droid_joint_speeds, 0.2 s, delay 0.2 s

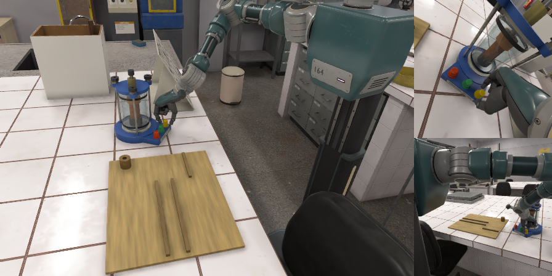R joints 70 87 -110 113 22 -52 101, 408 -446 47, 0 -2 -100, 78 -63 1, 17, tips 15 24 124, 15 69 125, 7 43 73, -10 41 64, -21 39 58. Torso joints 816. Base. Camera 785 511 644, -43 -72 -55, -87 49 4

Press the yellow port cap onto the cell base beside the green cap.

[0.12, 0.28, 0.18, 0.32, 0.24, -0.17, -0.33, 0.82, 0.000, 0.000, 0.000, 0.000, 0.000, 0.000, 0.000, 0.000, 0.000, 0.000, -0.005, 0.001, 0.000, 0.000, 0.000, 0.000, 0.000, 0.000, 0.00]
